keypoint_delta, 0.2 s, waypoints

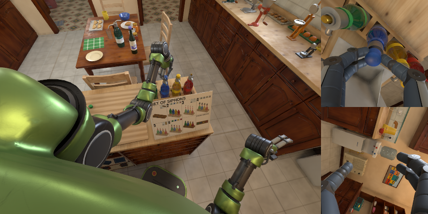R 606 636 164, 94 24 25, 12 -91 41, 80, tips 0 -49 145, 12 47 146, -12 48 146. L 36 625 645, -4 100 -8, 71 8 70, 19, tips 0 18 144, 12 -18 146, -12 -18 146. Base. Camera 885, 0 85 53, 100 0 0

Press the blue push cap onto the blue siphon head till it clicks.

R500500500499504499500496503t500499500i500500500m500501500 L501499500489500490509502510t500473487i500522490m500524490 B500500500
